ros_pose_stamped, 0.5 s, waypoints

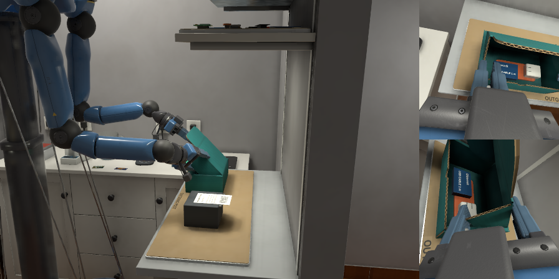R 557 -62 135, 55 73 -41, 70 -14 70, 67. L 531 138 172, 80 -16 -58, -19 -98 1, 10. Base. Camera 522 -1387 562, 5 97 -25, 100 -6 0
right_pose: {position: {x: 0.5565, y: -0.0616, z: 0.1349}, orientation: {x: -0.524, y: -0.654, z: -0.545, w: 0.013}}
right_gripper: {position: 0.0665}
left_pose: {position: {x: 0.5306, y: 0.1377, z: 0.1715}, orientation: {x: 0.886, y: -0.085, z: 0.454, w: 0.047}}
left_gripper: {position: 0.0097}
base: {forward: 0.0000, left: 0.0000, turn_left: 0.000}

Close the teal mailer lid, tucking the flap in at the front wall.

right_pose: {position: {x: 0.5561, y: -0.0614, z: 0.1340}, orientation: {x: -0.525, y: -0.655, z: -0.544, w: 0.015}}
right_gripper: {position: 0.0607}
left_pose: {position: {x: 0.5073, y: 0.0716, z: 0.2480}, orientation: {x: 0.905, y: -0.088, z: 0.415, w: 0.042}}
left_gripper: {position: 0.0000}
base: {forward: 0.0000, left: -0.0001, turn_left: 0.000}
